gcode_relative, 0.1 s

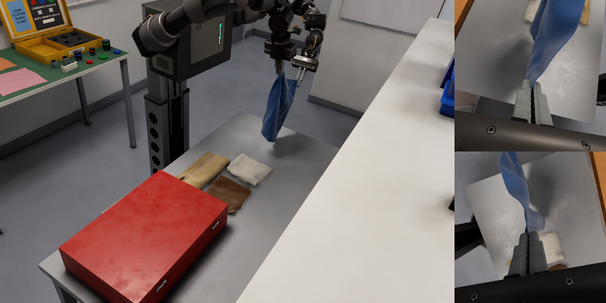R 463 34 396, 0 25 -97, 100 -2 0, 2. L 453 254 261, 8 -60 -80, -99 -13 -1, 2. Base. Camera 1027 -1113 941, -45 66 -60, 80 60 7

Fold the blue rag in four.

T1 G91 G1 X-3.0 Y-0.3 Z-4.4 A0.6 B0.0 C0.7 S1.5
T2 G91 G1 X-3.1 Y4.7 Z5.4 A1.9 B0.3 C-0.7 S0.0
